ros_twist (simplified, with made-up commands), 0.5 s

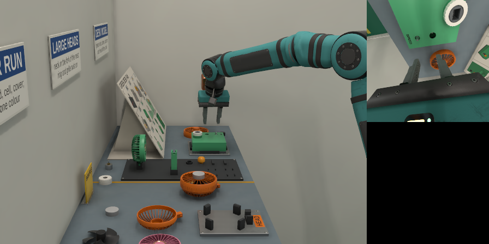R 816 -329 89, 20 -27 -94, 80 60 0, 40. Base. Camera 77 1109 509, 50 -83 -26, -86 -52 1

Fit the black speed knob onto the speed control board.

twist: {linear: {x: -0.003, y: -0.090, z: -0.018}, angular: {x: -0.25, y: -0.35, z: 0.90}}
gripper: {position: 0.040}
cmd_vel: {linear: {x: 0.000, y: 0.000}, angular: {z: 0.000}}
